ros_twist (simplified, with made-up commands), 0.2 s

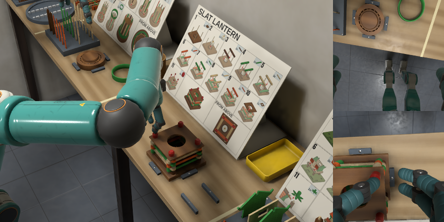R 463 -307 106, 0 -1 -100, 12 99 -1, 24, tips 0 -20 144, 12 21 147, -12 21 147. L 508 130 263, 0 0 -100, 0 -100 0, 126, tips 0 75 145, 12 -74 147, -12 -74 147. Base. Camera -110 -1078 953, 49 60 -64, 77 -63 0

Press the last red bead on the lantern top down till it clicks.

right_twist: {linear: {x: -0.008, y: -0.025, z: 0.123}, angular: {x: 0.00, y: 0.00, z: 0.00}}
right_gripper: {position: 0.057}
right_thumb: {thumb_x: 0.000, thumb_y: -0.051, thumb_z: -0.002}
right_index: {index_x: 0.000, index_y: 0.022, index_z: 0.000}
right_middle: {middle_x: 0.000, middle_y: 0.022, middle_z: 0.000}
left_twist: {linear: {x: 0.000, y: 0.000, z: 0.000}, angular: {x: 0.00, y: 0.00, z: 0.00}}
left_gripper: {position: 0.126}
left_thumb: {thumb_x: 0.000, thumb_y: 0.000, thumb_z: 0.000}
left_index: {index_x: 0.000, index_y: 0.000, index_z: 0.000}
left_middle: {middle_x: 0.000, middle_y: 0.000, middle_z: 0.000}
cmd_vel: {linear: {x: 0.000, y: 0.000}, angular: {z: 0.00}}
